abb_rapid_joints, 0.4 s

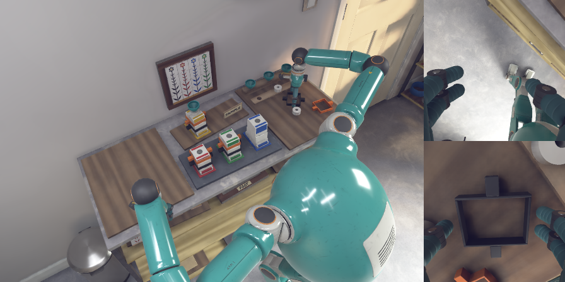R joints 134 118 -111 111 101 -84 77, 392 -491 36, -1 0 -100, 49 -87 0, 95, tips 0 -57 145, 12 55 147, -12 55 147. L joints 112 121 -60 120 -62 104 -42, 338 416 181, 0 0 -100, 28 -96 0, 70, tips 0 45 145, 12 -43 147, -12 -43 147. Torso joints 375. Base. Camera -110 589 1117, 46 -45 -77, -76 -64 -8
T_ROB_R: MoveAbsJ [133.9,118.4,-110.5,110.7,100.5,-83.9,77.2], vmax, fine, tool0;
T_ROB_R: g_MoveTo 95.5;
T_ROB_R: Set_thumb [0.0,-57.1,145.5];
T_ROB_R: Set_index [11.5,55.4,147.0];
T_ROB_R: Set_middle [-11.5,55.5,146.8];
T_ROB_L: MoveAbsJ [112.3,121.2,-60.4,120.1,-61.6,104.1,-42.2], vmax, fine, tool0;
T_ROB_L: g_MoveTo 70.4;
T_ROB_L: Set_thumb [0.0,44.7,145.0];
T_ROB_L: Set_index [11.5,-42.9,146.8];
T_ROB_L: Set_middle [-11.5,-42.8,146.5];
Set_torso [375.1];
Set_base [0.0,0.0,0.0];

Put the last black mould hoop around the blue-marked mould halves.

T_ROB_R: MoveAbsJ [133.3,118.6,-110.9,111.3,99.8,-82.6,77.5], vmax, fine, tool0;
T_ROB_R: g_MoveTo 86.7;
T_ROB_R: Set_thumb [0.0,-50.7,145.5];
T_ROB_R: Set_index [11.5,51.9,147.0];
T_ROB_R: Set_middle [-11.5,51.5,146.8];
T_ROB_L: g_MoveTo 70.8;
T_ROB_L: Set_thumb [0.0,45.6,145.0];
T_ROB_L: Set_middle [-11.5,-43.1,146.6];
Set_base [0.1,0.0,0.0];
